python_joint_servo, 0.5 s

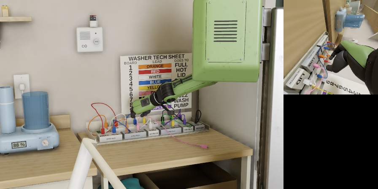R joints -21 60 82 -12 -1, 440 -609 116, 36 -73 -58, 88 48 -5, 12, tips 15 28 124, 15 66 126, 7 43 71, -10 40 64. Torso joints 857. Base. Camera 27 1054 542, 23 -96 -19, -97 -23 -1
arm.servo_j([-0.361, 1.040, 1.424, -0.203, -0.021])
arm.gripper.move(0.012)
arm.move_thumb(0.015, 0.028, 0.124)
arm.move_index(0.015, 0.066, 0.126)
arm.move_middle(0.007, 0.043, 0.071)
arm.move_ring(-0.010, 0.040, 0.064)
torso.move(0.857)
base.move(0.000, 0.000, 0.000)

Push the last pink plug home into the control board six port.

arm.servo_j([-0.487, 1.168, 1.541, -0.195, 0.082])
arm.move_thumb(0.014, 0.027, 0.124)
arm.move_middle(0.006, 0.043, 0.074)
arm.move_ring(-0.010, 0.040, 0.065)
